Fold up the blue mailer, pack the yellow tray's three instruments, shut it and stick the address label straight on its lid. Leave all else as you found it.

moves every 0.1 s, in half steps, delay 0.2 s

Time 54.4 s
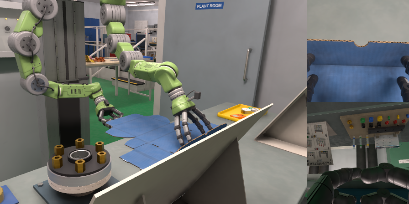C517 R454616524554554435577500564000t500500646i518511608m482511608r482489608e367564512 L540593455547579461436500424126t518573647i518427647m482427647r482573647e470539546

L502532499
L499534503
L498546505500500500500
L498552505m500503501
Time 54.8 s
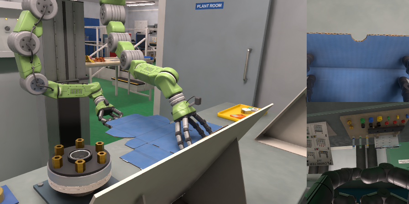C517 R454616524554554435577500564000t500500646i518511608m482511608r482489608e367564512 L541597453547578460435500424126t518574647i518426647m482424646r482575646e471538544

L498554507
Lm500505502
Lm500506502r500499501
Lm500507503
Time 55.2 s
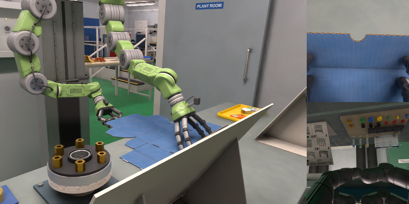C517 R453616525554554435577500564000t500500646i518511608m482511608r482489608e367564512 L541597453548577458435499424126t518574647i518426647m482423645r482574646e472537543

hold
Lm500508503
R506502493
Lm500509504
Lm500510504
Lr500498501
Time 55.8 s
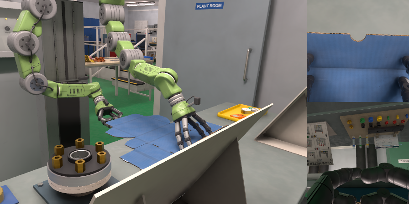C517 R453616524554554435577500564000t500500646i518511608m482511608r482489608e367564512 L541597453548577458435499424126t518574647i518426647m482423645r482575647e472537543

Lm500511504
R508502493 Lm500512505
R521502482
R534500466 Lm500513505
R546500453
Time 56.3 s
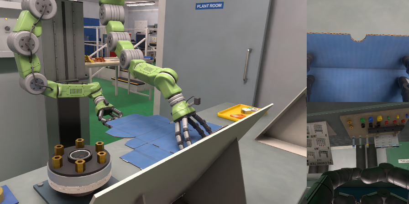C517 R454616524554554435577500564000t500500646i518511608m482511608r482489608e367564512 L541597453548577459435499424126t518574647i518426647m482423645r482575647e472537543

R555498447 Lm500514505r500497501
R558494444500498500500
R557486447 Lm500515505
R547468455
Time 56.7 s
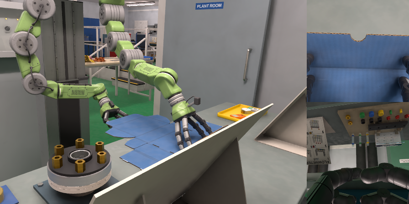C517 R463615515554554435577500564000t500500646i518511608m482511608r482489608e367565514 L541597453548577459435500424126t518574647i518426647m482423646r482575646e472537543

R539450466 Lm500516505
R529438474 Lm500516505r500496501
R524432478 Lm500517506
R523430481 Lr500495502
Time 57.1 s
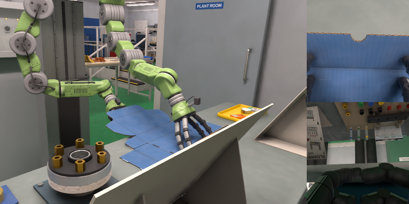C517 R471607507554554436576500565000t500500646i518511608m482511608r482489608e368565517 L541597453548577459435500424126t518574647i518426647m482424646r482575646e472537543

R523432481 Lm500518506
R523440483
R518452485 Lm500519506r500494503
R513472489
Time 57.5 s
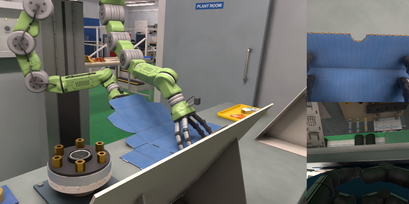C517 R475593504555554436576500565000t500500646i518511608m482511608r482489608e369563518 L541597453548577459436500424126t518574647i518426647m482424646r482575646e472537543

Lm500520506
hold
Lm500521506r500493503
hold
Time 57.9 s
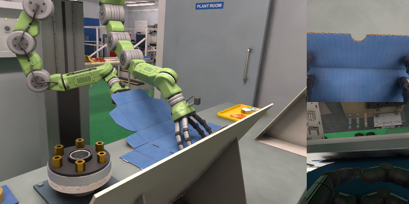C517 R476587503554554435576500565000t500500646i518511608m482511608r482489608e370563519 L541597453548577459436500423126t518574647i518426647m482424646r482576646e472537543

Lm500521506r500492503
R506504493503500501500 L498554505
R506506493 Lm500522506
Lr500491504
Lm500523506
hold
Lr500490504
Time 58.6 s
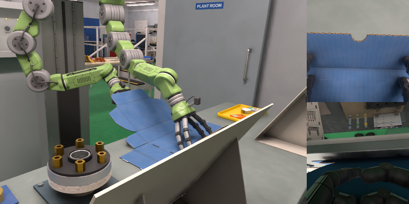C517 R476588503554554436576500565000t500500646i518511608m482511608r482489608e370563519 L541597453548577459436500424126t518574647i518426647m482424646r482576646e472537543

R512502485500498500500 Lm500524507
R521498471497492497500 Lr500489504
R531496452493486494500
R541498438493482492500 Lm500525507
R551502432493482492500 Lr500488503
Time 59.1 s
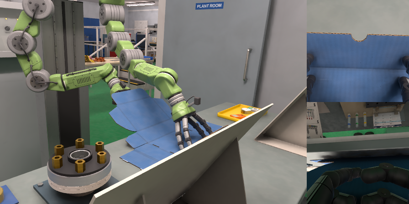C517 R478587501557553436575500567000t500500646i518511608m482511608r482489608e370563519 L541597453548577459436500424126t518574647i518426647m482424646r482576646e472537543

R558510433496488495500
R564518438499492498500 Lm500526507
R566522441502492499500 Lm500527507r500488504
R561524447 Lr500487505
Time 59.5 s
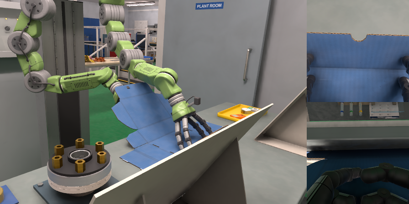C517 R487587489566546441567501574000t500500646i518511608m482511608r482489608e370564520 L541597453548577459436500424126t518574647i518426647m482424646r482575646e472537543

R557518453501496502500 Lm500528508
R552512457501498502500
R550502458 Lm500529508r500486505
R551494460
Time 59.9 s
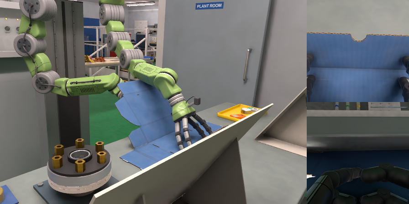C517 R498591480568546443564500577000t500500646i518511608m482511608r482489607e379565520 L541597453549577459436500423126t518574647i518426647m482424646r482575646e472537543

R552486462m500501501r500499502 Lm500529507
R551488460 Lm500530507r500485505
R553496459
R552504462
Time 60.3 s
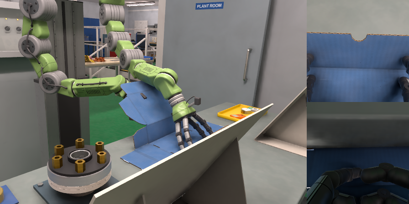C517 R506591473568546443564500577000t501500646i518511608m482511608r482489608e388564519 L541597453549577459436500423126t518574647i518426647m482424646r482576646e472537542

R547512465t498499501 Lm500530507r500484505
R537516473m500499500
Rr500501499 Lm500531507r500483506
Rt499494504
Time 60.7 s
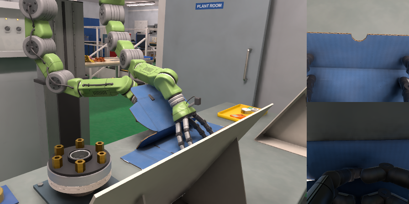C517 R514591466568547443564500577000t501504644i518511608m482512609r482488609e396562516 L541597452549577459436500423126t518574647i518426647m482425646r482576646e472537542

Rt499492504 Lr500482506
Lm500532507
Rt500492504m500500499
Rt500491504r500501499
R502500499 Lr500481505
R487496511t500490505 Lm500533506
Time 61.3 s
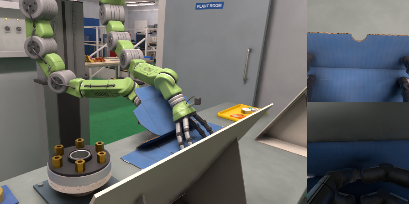C517 R515592465568547444564500577000t500505645i518511608m482511608r482488609e398562516 L541597452549577459436500423126t518574647i518426647m482425646r482576646e472537542

R468494529t500491504r500501499 Lr500480505
R448498545t501494502
R433506555t501494502 Lm500533507r500479506
R427514561t501497501 Lm500534507r500478507
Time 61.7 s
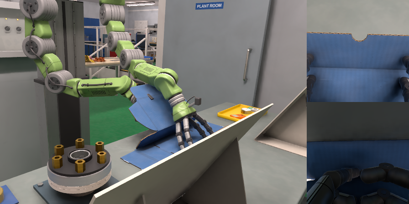C517 R511590470568546444564500577000t499495649i518511608m482511608r482489608e394563517 L542597452549577459436500423126t518574647i518426647m482425646r482576645e472537542

R421518570501504502500t500505498m500500501
R414520579503512503500t500508497r500499500 Lr500477507
R409518583503516503500t500507497
R409516583503518503500 Lm500535508
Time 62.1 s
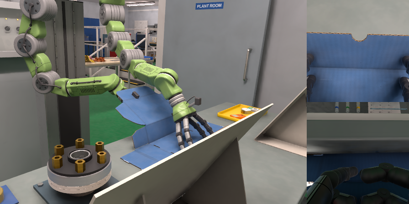C517 R494593483567547443565500576000t500495649i518511608m482511608r482489608e378565520 L542597452549577459436500423126t518574647i518426647m482425646r482576646e472537542

R409512583504516505500 Lr500476507
R409506583504514505500
R411500576506510504500 Lr500476507
R419496564507508506500 Lm500536507r500475507
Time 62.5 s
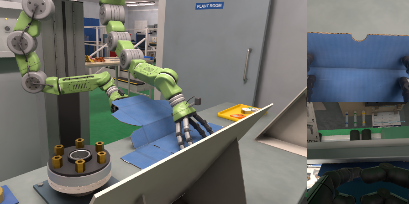C517 R475595501559550437573500569000t500500647i518511608m482511609r482489608e366564518 L542597452549577459436500423126t518574647i518426647m482425646r482576646e472537542

R435482543507506506500
R453464522507504506500e488480479 Lm500537507e498512505
R465442498507502508500 Lr500475507
R471416479510502509500
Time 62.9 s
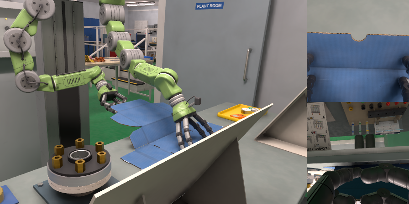C517 R459592513555554436576500565000t500500647i518511608m482511609r482489608e361562511 L541597452549577459436500423126t518574647i518426647m482425646r482575646e472537542

R475400462510502509500 Lr500474507
R482396451510502509500 Lm500537507
R494410438513498512500 Lm500538507
R507428423518492515500 Lr500473507
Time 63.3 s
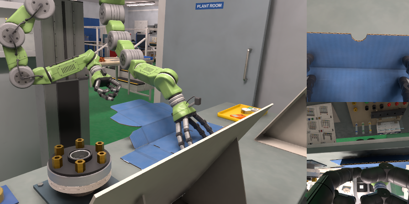C517 R453574508552561440576500565000t500500647i518511608m482511609r482489608e356557509 L541597452549577459436500423126t518574647i518426647m482425646r482575646e472537542

R525446407521488516500
R537462394523486517500
R545472385523484517500e597486532 Lm500538507e498512505
R546478383525484514500 Lm500538507r500473506
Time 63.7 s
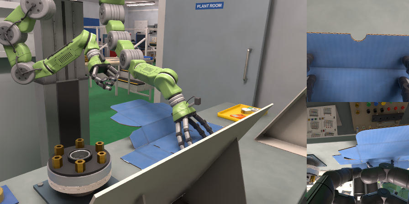C517 R454561493549573452571498570000t500500647i518511608m482511609r482489608e357554518 L541597452549577459436500423126t518574647i518426647m482425646r482575646e472537542

R542480395522486513500
R533484417517488511500 Lm500538507
R523490447511492507500 Lr500472506
R512498474
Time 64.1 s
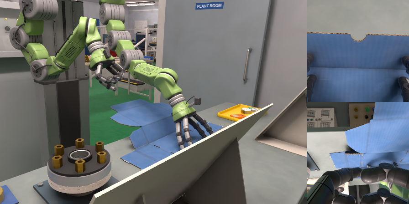C517 R462556472545584470564493577000t500500647i518511608m482511609r482489608e378551519 L541597452549577459436500423126t518574647i518426647m482426646r482575646e472538542

R505502492501500502500 Lm500539507
Lr500472507
R506502498
hold
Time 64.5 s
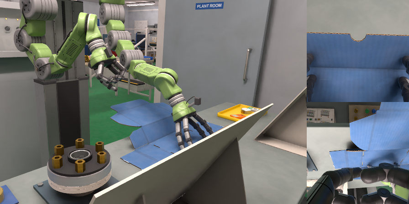C517 R464555467544586474562492578000t500500647i518511608m482511609r482489608e385548515 L541597452549577459436500423126t518574647i518426647m482426646r482575646e472538542

L492546514
L488526515
L487504516r500473506
L487478516m500530504
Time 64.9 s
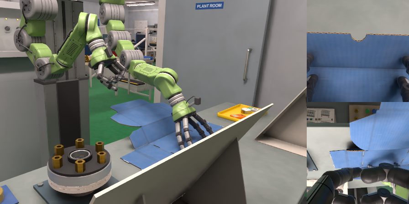C517 R464555467544586474562492578000t500500647i518511608m482511609r482489608e385548515 L541597453549577459436500423126t518574647i518426647m482430648r482572647e472538543

L485458516500498504500t500499500i500501500m500500499r500501500
L485440516498494505500m500481497r500515497
L479442525498488511500t500497500i500502500m500476495r500517495
L478452532496480518500t500495501i500506502m500490497r500504497
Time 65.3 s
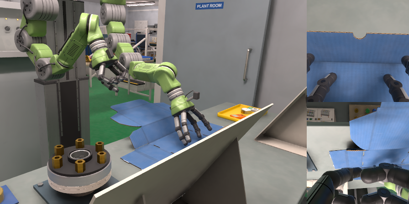C517 R465556466543586475562492578000t500500647i518511608m482511609r482489608e385548515 L539591455547579461436499423126t518573647i518427647m482453652r482555652e469541546

L477460536496474523500t500496500i500501500m500491496r500507497
L479464540495470526500t500496500i500501500m500495498r500504499
L477462543496468529500t500490501i500510503m500507502r500493502
L477460547497466531500t500498499i500500499m500499499r500501499
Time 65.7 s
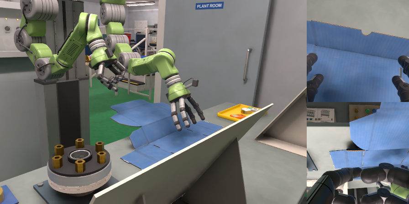C517 R464555467544586474562492578000t500500647i518511608m482511609r482489608e385548515 L534582461542584465449490415122t518568647i518430647m482434648r482567648e468541549

L473458548496466529500t500497499i500502498m500501498r500499498
L471462549496466529500i500499498m500499498r500501498
L470468545496466529500t500498500i500503499m500502499r500498499
L473476542500462528500t500498500i500505500m500504500r500496500
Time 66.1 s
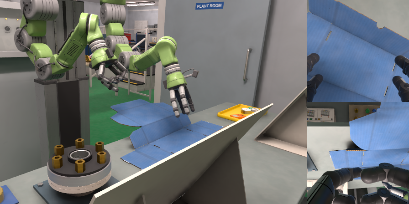C517 R465555467544586474562492578000t500500647i518511608m482511609r482489608e385548515 L529574471532590470473478406113t518563647i518434647m482436647r482565647e468540551

L472486538502460527500t500497500m500504500r500496500
L473490536503456526500i500505500m500504500r500496500
L471494536505456526500t500498500i500505500m500505500r500496500
L469496537505456526500i500505500m500505500r500495500
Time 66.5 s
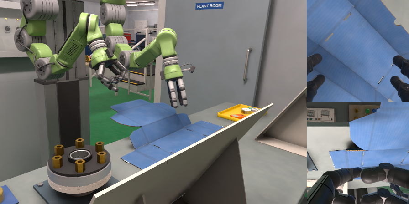C517 R465555467544586474562492578000t500500647i518511608m482511609r482489608e385548515 L523570479522594475503474403105t518559647i518439647m482440647r482561647e469539553

L470498539505456526500t500494500i500505500m500505500r500495500
L470498539505456526500t500497500i500505500m500505500r500495500
L470498539505456526500t500494500i500505500m500505500r500495500
L469498537505454526500t500499500i500505500m500505500r500495500
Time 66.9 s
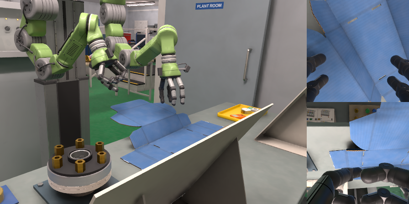C517 R465555467544586474562492578000t500500647i518511608m482511609r482489608e385548515 L517570486511598484537480409094t518555647i518445647m482445647r482556647e469538555

L471498536505456526500t500494500i500505500m500505500r500495500
L474498533505462524500t500498500i500505500m500505500r500495500
L477498530503468520500t500494500i500505500m500505500r500495500
L481500524504474516500t500498500i500505500m500505500r500495500
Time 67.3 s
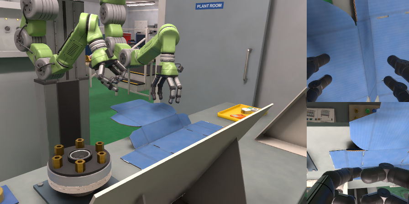C517 R465555467544586474562492578000t500500647i518511608m482511609r482489608e385548515 L511570493499599488565492425084t518550647i518451647m482451647r482550647e469537557

L487500516503484509500t500497500i500504500r500495500
L494498507501492504500t500498500
L497498503501498502500t500497500
Lt500496500
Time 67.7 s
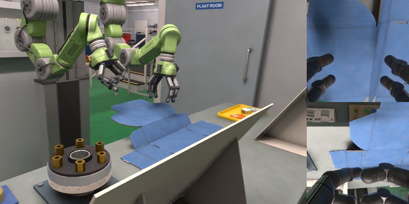C517 R465555467544586474562492578000t500500647i518511608m482511609r482489608e385548515 L508570497492599489577499436075t518547647i518456647m482456647r482544647e468537560

Li500507500m500507500r500494500
Lt500499500i500501500m500501500r500499500 B502500500
Li500499500m500499500r500501500 B510501500
B522503499
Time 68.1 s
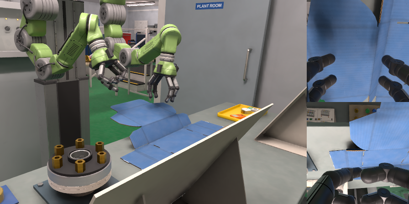C517 R465555467544586474562492578000t500500647i518511608m482511609r482489608e385548515 L508570497491599489577500436068t518543647i518459647m482460647r482541647e468536560

B533505498
B542506498
B548506499
B551506499
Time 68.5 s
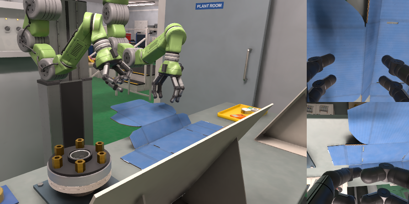C517 R471555462544586474562492578000t500500647i518511608m482511609r482489608e391548511 L515569492491599489577499436070t518543647i518457647m482457647r482542647e475536556

L500500500 B548506498
B543506498
B534505499
B524503499
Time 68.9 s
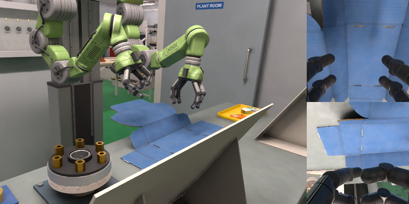C517 R490556449543586474563492578000t500500647i518511608m482511609r482489608e408548500 L534570480490599490576501436070t518543647i518457647m482457647r482543647e492536544

B512501499
hold
hold
hold
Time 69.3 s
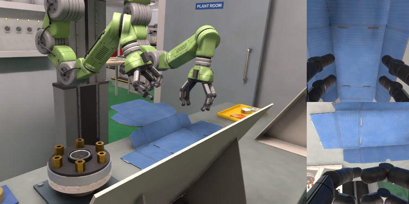C517 R497556445543586474563492577000t500500647i518511608m482511609r482489608e417548495 L540570475491599489576500435070t518543647i518457647m482457647r482543647e501536539

hold
hold
hold
hold
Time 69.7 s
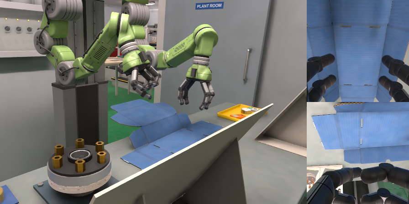C517 R496555445543586474563492577000t500500647i518511608m482511609r482489608e417548494 L539569476491599489576500435070t518543647i518457647m482457647r482543647e501536538

hold
hold
R510506488503500503500 L497520503
R529516470507500508500 L498546501e498526505
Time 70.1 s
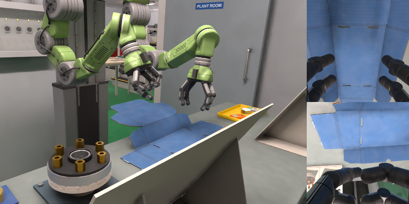C517 R496555445543586474563492577000t500500647i518511608m482511609r482489608e417548494 L540570475491599489576500435070t518543647i518457647m482457647r482543647e501536538

R553528446512498515500 L500574500e491534510
R570536429515498518500e548482463 L499588498e490544512
R577542420516498520500e597462421 L498592501e494530507
R578542418518500521500 L498584501
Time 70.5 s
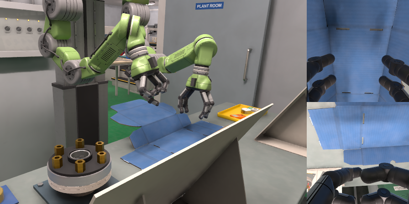C517 R504560437537591480563492578000t500500647i518511608m482511609r482489608e425546489 L539581475491599490576500435070t518543647i518457647m482457647r482543647e500540539

R578538418518500519500 L496568501
R572538424515500518500 L497552503
R557528440511498513500 L497540503
R540518457507498508500 L497536503
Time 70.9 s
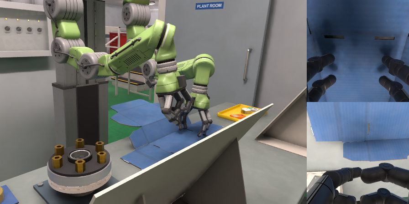C517 R520570421522597493564491577000t500500647i518511608m482511609r482489608e445536472 L539597475490599490576501435070t518543647i518457647m482457647r482543647e498547541

R519510478503500503500 L496536506
Li500503502e496528506
Li500503503
L496534506499500503500
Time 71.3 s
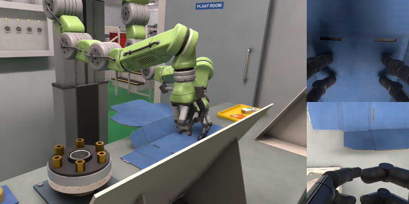C517 R526573414516599498564491577000t500500647i518511608m482511609r482489608e457527461 L540599475492599490576499435071t518543646i518455644m482457647r482543647e498548541

hold
Li500504504
Lt500502501i500505504
hold
